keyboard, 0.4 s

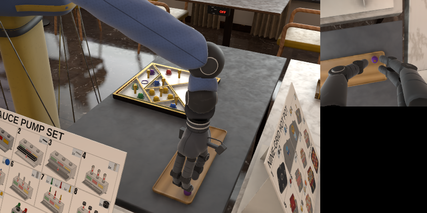R 103 675 687, -3 100 -4, -62 -5 -79, 27, tips 0 -26 177, 15 24 178, -15 24 178. Base. Camera 737, 1 53 85, 100 -2 0

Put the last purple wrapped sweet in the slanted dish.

> a1 f3 x1
